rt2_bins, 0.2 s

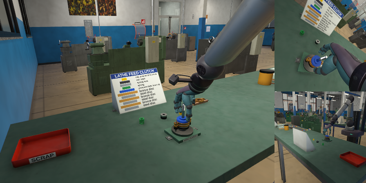R 494 -86 90, 1 0 -100, 94 -34 1, 60, tips 15 9 124, 23 84 126, 7 84 126, -10 41 66, -21 39 59. Base. Camera 73 385 395, 80 -50 -32, -54 -84 -3

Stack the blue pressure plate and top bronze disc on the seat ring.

0 128 128 120 128 128 128 97 128 128 128 128 128 128 128 128 128 128 128 128 128 128 128 128 128 128
